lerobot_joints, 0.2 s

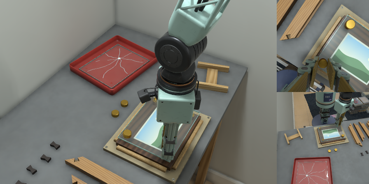R joints 4 39 124 0 17 150, 654 -41 74, 0 0 -100, 44 -90 0, 25. Torso joints 168. Camera 456 507 808, 35 -65 -68, -87 -49 2
{"j1.pos": 3.7, "j2.pos": 39.3, "j3.pos": 123.8, "j4.pos": -0.1, "j5.pos": 16.8, "j6.pos": 150.1, "grip.pos": 14, "t1.pos": 167.8}

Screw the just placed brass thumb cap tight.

{"j1.pos": 3.7, "j2.pos": 39.3, "j3.pos": 123.8, "j4.pos": -0.1, "j5.pos": 16.8, "j6.pos": 150.6, "grip.pos": 25, "t1.pos": 167.8}
